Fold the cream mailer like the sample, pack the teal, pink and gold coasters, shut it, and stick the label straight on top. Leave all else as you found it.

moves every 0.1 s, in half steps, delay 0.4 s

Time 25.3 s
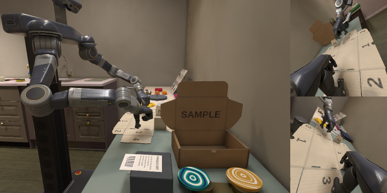C512 R495575448514597520555476580030t516516607i516578608m506544574r490540566l479539560e405529392 L492576518509598480461522589030t516484607i516422607m506456575r490460566l479460559e430515607

R440520473500486502500e456496497
R471512486
L500498500
hold
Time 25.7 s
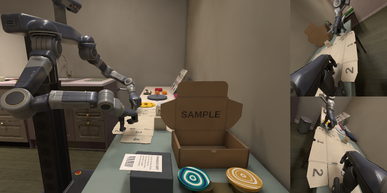C512 R474579445512598517552479582030t516516607i516578608m506544574r490540566l479539560e383532392 L479581526508598480467521592030t516484607i516422607m506456575r490460566l479460559e415516612

hold
hold
hold
R500500498
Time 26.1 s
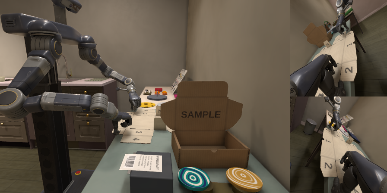C512 R471581443511598518550479584030t516516607i516578608m506544574r490540566l479539560e381532392 L479581525507598481467521592030t516484607i516422607m506456575r490460566l479460559e415516612

hold
R498498498
hold
hold
R498510502 L500510500500502500500
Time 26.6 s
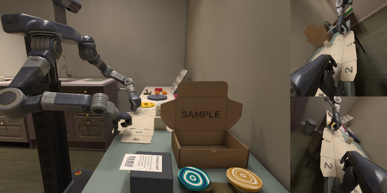C512 R471581443510598518550479584030t516516607i516578608m506544574r490540566l479539560e381532392 L479581525507598481467521592030t516484607i516422607m506456575r490460566l479460559e415516612

R498520502 L500520500
R500518502 L500518500
R500510504 L498512498
R497506508 L498506494
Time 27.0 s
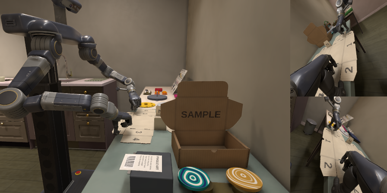C512 R471581443510598518550479584030t516516607i516578608m506544574r490540566l479539560e381531392 L479581525507598481467521592030t516484607i516422607m506456575r490460566l479460559e415516612

R497504512 L497502490
R499502514 L497502488
R501500514 L497500488
R499492510t502500500 L497492490498500500500e506496500
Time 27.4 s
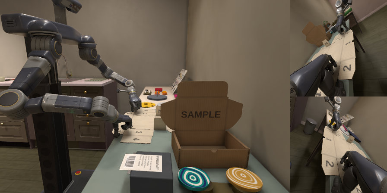C512 R471584443511598518550479584030t516516607i516578608m506544574r490540566l479539560e381533393 L479584525507598480468521592030t516484607i516422607m506456575r490460566l479460559e415518610

R499484508502500498500 L497484492e504492504
R497476510504500498500 L495476492496500500500e500492504
R497470512506500498500 L495470490494500500500e498492506
R497466518506500496500t502502499 L493466485494500500500t502498499
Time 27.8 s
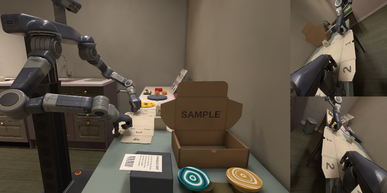C512 R471584445510598517550480584031t515515607i516578608m506544574r490540566l479539560e382533393 L479584524507598481468520593031t515485607i516422607m506456575r490460566l479460559e417518610

R498464522506500496500 L494464479494500498500
R500466530506500496500t503503499 L494466471492500497500t503497499
R499470536506500496500 L493470465492500499500t504497499
R501476542508500499500t503503499e510502501 L493476459492500499500
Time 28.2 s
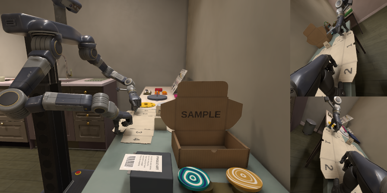C512 R471580445511597519550478584031t515514608i516578608m506544574r490540566l479539560e381532392 L479580523508598479468522592031t514486607i516422607m506456575r490460566l479460559e417516611

R503486544508498499500t503503499 L493486455492500499500t504497499
R503496546508498497500t503502499 L491494453492500499500
R503504546508500497500t503500500 L491502453492500497500
R505510544506500496500t503497501 L493510457492500497500t503503501e513516485
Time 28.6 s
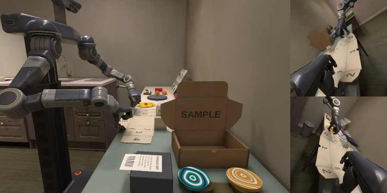C512 R472571450515596522549473583030t515516607i516578608m506544574r490540566l479539560e382531392 L479571519509596475469526591030t515484607i516422607m506456575r490460566l479460559e419514612

R503514540506500496500t502495502 L495516462494500500500t502505502e513516485
R502518528502500498500t501492503 L496518474t501508503
R501512518504500498500t500493502 L497508482t500507502
R497504514513500493500t499496501 L493502487486500495500t499504501
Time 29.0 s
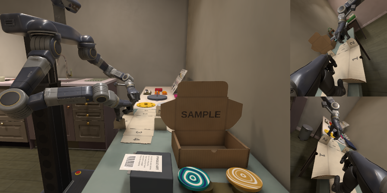C512 R472567457516595526549469582025t516521605i516578608m506544574r490540566l479539560e383533393 L478567511511595471469531590025t517479605i516422607m506456575r490460566l479460559e421515610

R495504520521500486500 L489506481475500490500t499502500
R498508530527500482500t499500500 L490510471471498488500t499500500
R499510536527500484500t499501500 L493510465471500490500t499499499
R502508524517500491500t499501499 L498506476482500493500t499499499
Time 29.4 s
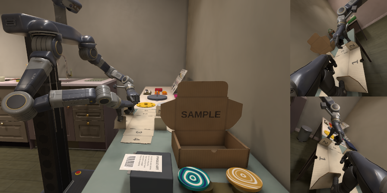C512 R473570463516594529548467581031t518515607i516578608m506544574r490540566l479539560e384535395 L478570505510595469469532589031t518485607i516422607m506456575r490460566l479460559e424517608

Rt499502499 L501502490494500496500t499498499
R500500502
hold
hold
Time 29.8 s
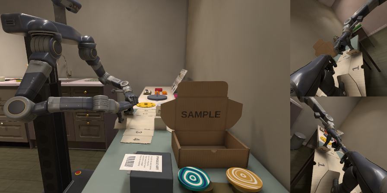C512 R474571471527584547543446572032t517514608i516578608m506544574r490540566l479539560e377543407 L476572498517584449472554580032t517486607i516422607m506456575r490460566l479460559e408534599

hold
hold
R496500502
Rt500501500
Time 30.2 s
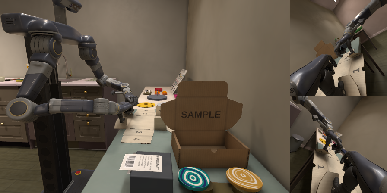C512 R474572471527584547543446572030t516516607i516578608m506544574r490540566l479539560e377543407 L477572497518584449473554579030t516484607i516422607m506456575r490460566l479460559e408534598

hold
hold
R499510510511500493500 L495512490488500497500
R499522520519500487500e488518533 L494522479478500494500
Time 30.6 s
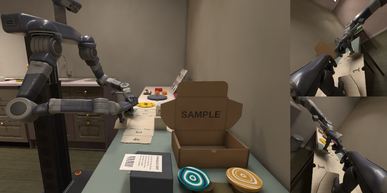C512 R474572471527584547543446572030t515516607i516578608m506544574r490540566l479539560e377543407 L477572497518584449473554579030t516484607i516422607m506456575r490460566l479460559e408534598

R499526520519500489500t501499500e492514525 L494524479479500492500
R499522514513500491500e499508518 L495522486484500493500
R499514508508500495500e502502506 L497514492
R498506504502500500500e503496488 L498504498500500500500
R500488498494500506500e511482461 L502488502508500503500t501500500
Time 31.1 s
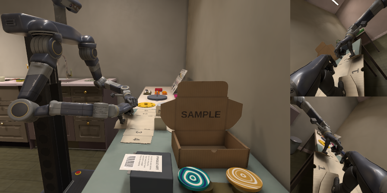C512 R474574474532578554539437567029t515517607i516578608m506544574r490540566l479539560e375545412 L476574494521578441474563573030t516484607i516422607m506456575r490460566l479460559e400542589

R501468490487500507500e514468441 L503468512514500505500
R498456472485500509500e513460435 L504458530516500507500t501500500
R494462451483500511500e511454437 L504462548520500507500
R493480433481502511500e506454442 L505480565521500508500e531436563
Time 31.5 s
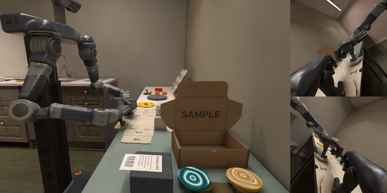C512 R474576475534575557538434564030t515516607i516578608m506544574r490540566l479539560e376545411 L476576493522575438475566571030t515484607i516422607m506456575r490460566l479460559e398543587

R497498430481500511500t499496505i499504506e505460454 L511496571520500505500e519446548
R526502448t499492512i499511516e530478474 L532502551512500503500e525472520
R556498472496500502500t499484516i499519516 L554498524e538492497
R561496494490496503500t501477511i500522508 L561498517504502502500
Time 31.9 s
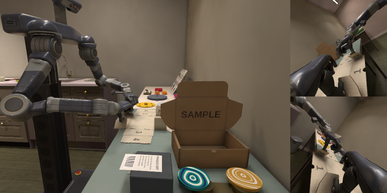C512 R473569469528583548542444571030t516516607i516578608m506544574r490540566l479539560e379536397 L477569500518583448472555579030t516484607i516422607m506456575r490460566l479460559e407533600

R550494508483490507500t500482505 L556498526508502503500
R535494519477488510500t500489500 L547498538514502503500
R524494526473486510500t499496499 L539500547518502505500
R518494529473486510500 L536502553522504506500
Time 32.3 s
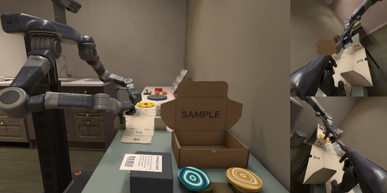C512 R479569457524588540545453576045t516507619i515591623m506544574r490540566l479539560e385531391 L483569511516588456471547583030t516484607i516422607m506456575r490460566l479460559e413526605

R516496531473486510500 L534504557522504506500e543452511
R518500533473486510500 L530508558522504506500
R515502535473484510500e593448521 L524514560518504505500
R511508539475486510500e584458530 L516522557510502503500
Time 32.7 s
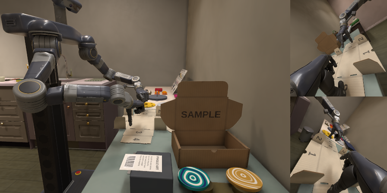C512 R487568460514595527540469586071t516489623i515606624m506544574r490540566l479539560e405522386 L495569519512593464471538588030t516484607i516422607m506456575r490460566l479460559e422521606

R509518547481490509500e571474541 L510530553
R504532554490494503500 L505538546502500500500
R502540556496498500500 L501542536
R499528536 L501528520
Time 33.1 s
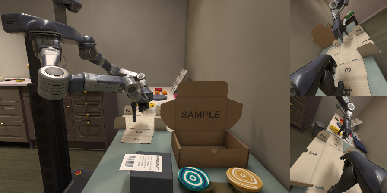C512 R491569468503600506530493595071t515488623i515606624m506544574r490540566l479539560e429508390 L502572533506598479473522594030t516484607i516422607m506456575r490460566l479460559e429513608

hold
hold
R496498498 L496498498
hold
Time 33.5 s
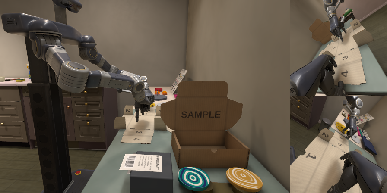C512 R493575478500600499527501596071t515488623i515606624m506544574r490540566l479539560e436509397 L503579542506598480473521594030t516484607i516422607m506456575r490460566l479460559e428516607

hold
hold
hold
hold
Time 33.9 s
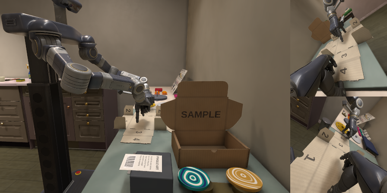C512 R493576479500600499527501596071t515488623i515606624m506544574r490540566l479539560e437509398 L503581543506598480473520594030t516484607i516422607m506456575r490460566l479460559e427517606

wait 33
Rt500498500i501503499m500500502
Rt500491496i502510495m499504514r500499506l500500502
Rt498484492i504518490m498533537r498515535l500502521
Rt500481487i505520485m498565536r497554548l496528543
Rt503484487i504517488m499578518r496581534l490568534
Rt503490491i502510490m500554499r499570507l491582502
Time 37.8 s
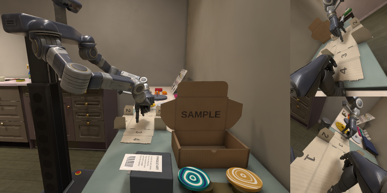C512 R493576479500600499527501596072t515488623i515606624m506544575r490540566l479539560e437509398 L503581543506598480473520594030t516484607i516422607m506456575r490460566l479460559e427517606

Rt501496495i501504495r501538492l491559482
Rt497499498m500510495r501517492l500522485
Rt498500499r501510495l501505495
R498514500r500506496l502503497 L498504500
